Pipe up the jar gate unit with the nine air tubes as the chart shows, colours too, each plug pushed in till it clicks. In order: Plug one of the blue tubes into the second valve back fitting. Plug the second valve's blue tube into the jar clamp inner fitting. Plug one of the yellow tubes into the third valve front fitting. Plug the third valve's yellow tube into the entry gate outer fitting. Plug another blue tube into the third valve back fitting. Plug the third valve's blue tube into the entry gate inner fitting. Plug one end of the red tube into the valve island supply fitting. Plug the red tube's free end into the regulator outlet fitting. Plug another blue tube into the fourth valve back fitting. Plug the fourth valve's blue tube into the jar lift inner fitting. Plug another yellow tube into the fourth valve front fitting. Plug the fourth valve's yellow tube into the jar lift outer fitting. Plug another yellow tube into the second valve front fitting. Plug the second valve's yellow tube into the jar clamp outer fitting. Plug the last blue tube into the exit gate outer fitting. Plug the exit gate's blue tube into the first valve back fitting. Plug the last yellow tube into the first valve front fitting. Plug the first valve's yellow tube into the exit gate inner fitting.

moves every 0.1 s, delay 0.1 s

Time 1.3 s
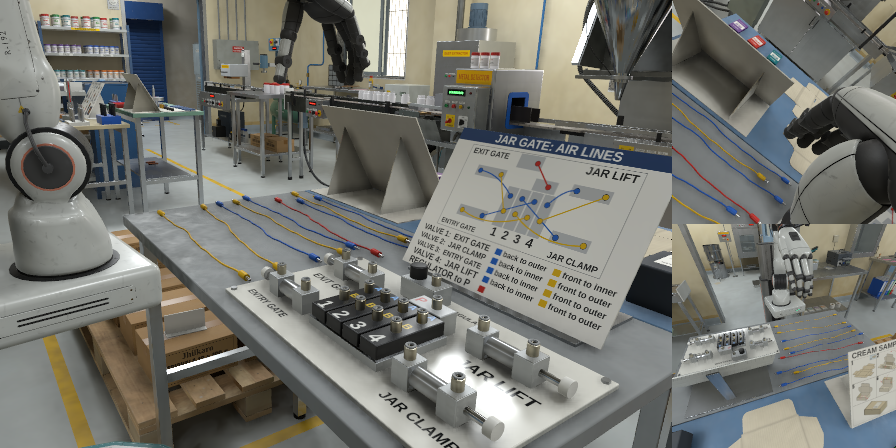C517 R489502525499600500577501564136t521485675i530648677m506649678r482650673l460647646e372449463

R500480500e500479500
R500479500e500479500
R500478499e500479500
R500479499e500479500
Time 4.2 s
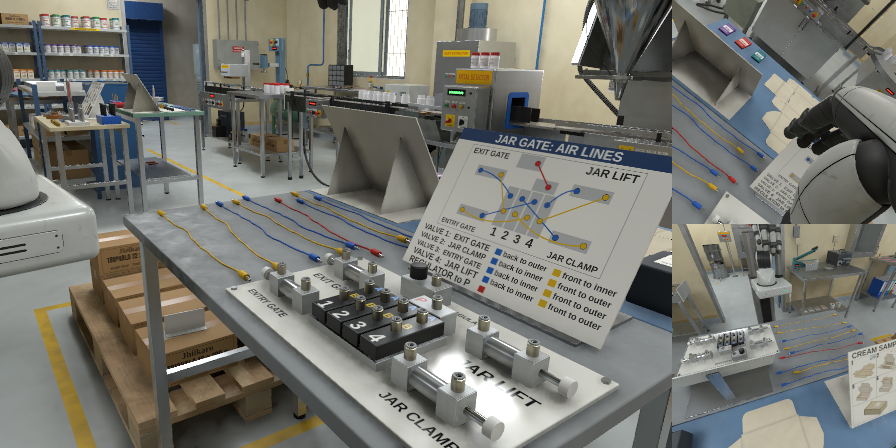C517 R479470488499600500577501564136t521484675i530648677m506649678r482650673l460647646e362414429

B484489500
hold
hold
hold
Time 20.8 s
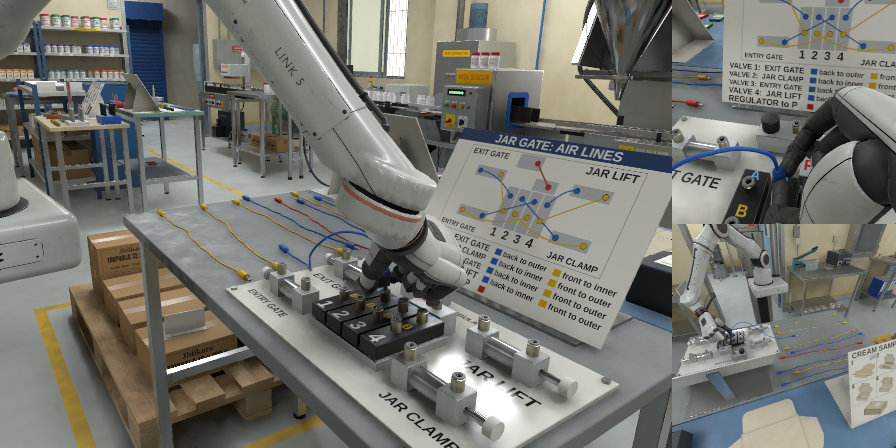C517 R518577436470580551586500551000t525553654i526581656m509564589r485561579l469559572e444453403

R498511501t502517491i503483491
Rt502519490i504482490
R497507501t501521489i504479488
hold
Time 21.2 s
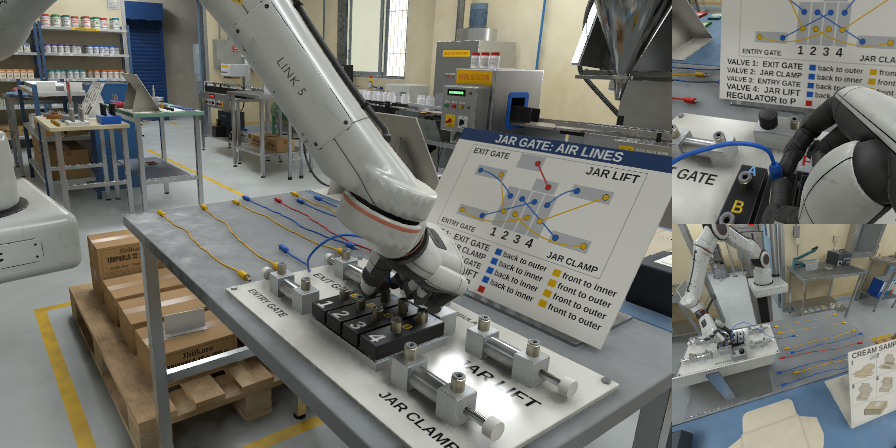C517 R519579435470580551586500551000t527554653i529581657m509564589r485561579l469559572e445455403

hold
R497504502i504479487
hold
hold
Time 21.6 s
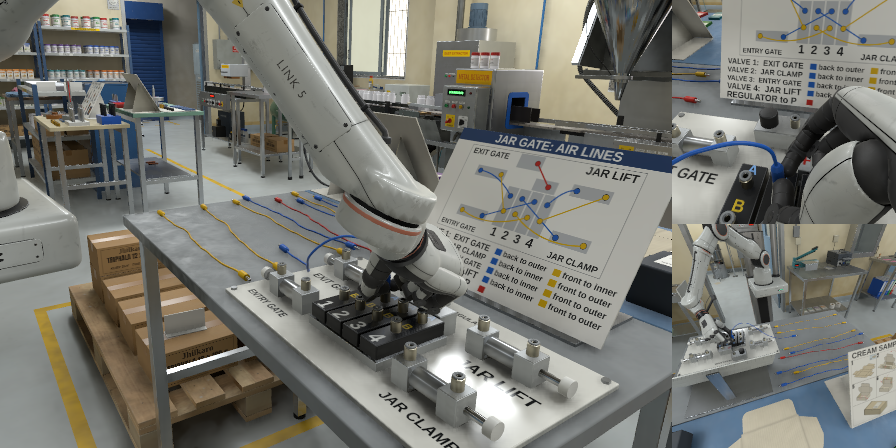C517 R519579436470580552586499551000t525554653i526581657m509564589r485561579l469559572e445455403

R498501501
R499498501
R499496501500500500500
R499495501t502519490i504480487
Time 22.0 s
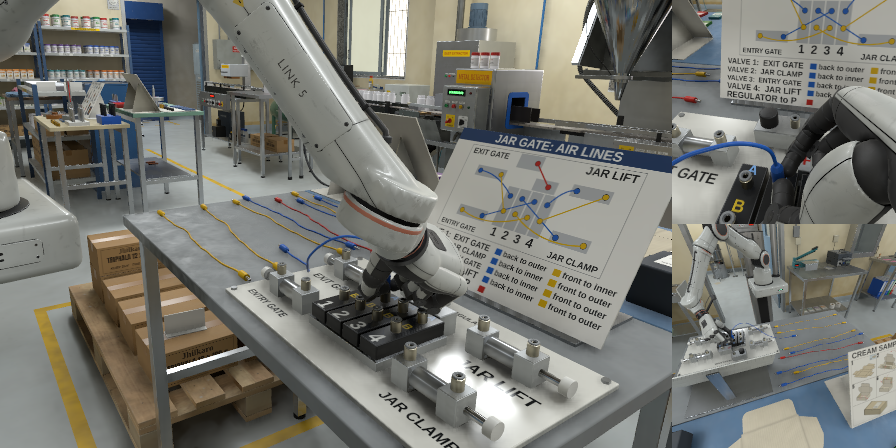C517 R519579436470580551586500551000t525554653i526581657m509564589r485561579l469559572e445455403

hold
Rt502520489i504478486
Rt503522488i503476485
hold
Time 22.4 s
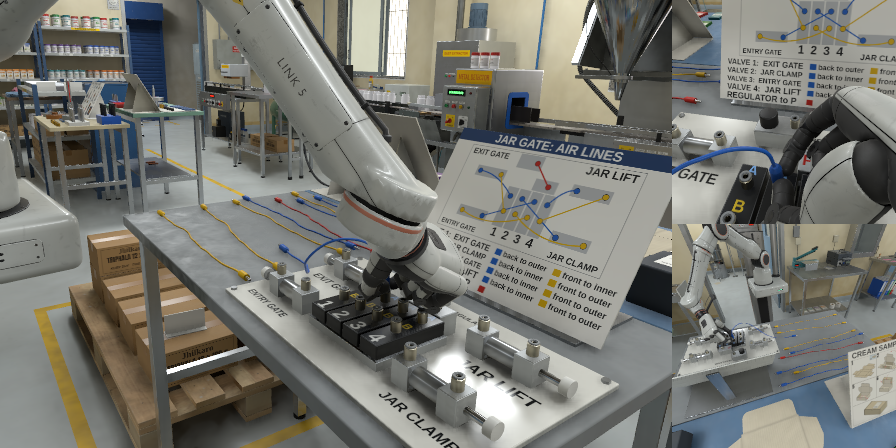C517 R518579436470580552586500551000t524554654i527581657m509564589r485561579l469559572e444454403

hold
hold
hold
R498501501
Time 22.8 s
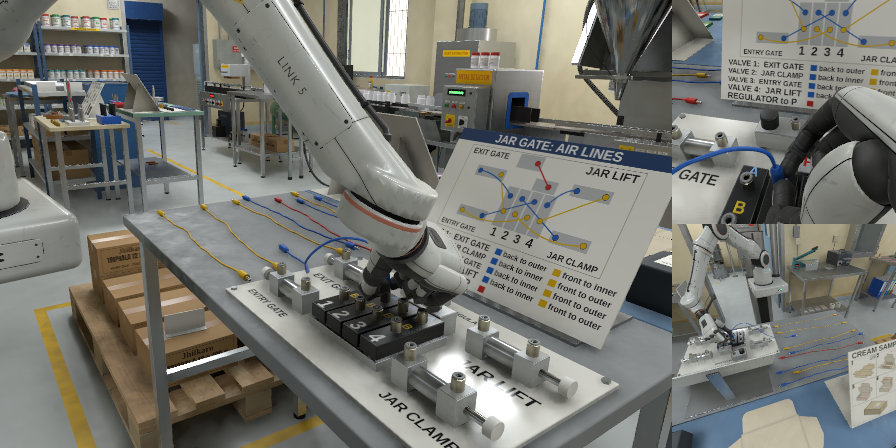C517 R518579436470580552586500551000t524554654i526581658m509564589r485561579l469559572e444454403

R497504501
R497506501
R497506501
hold
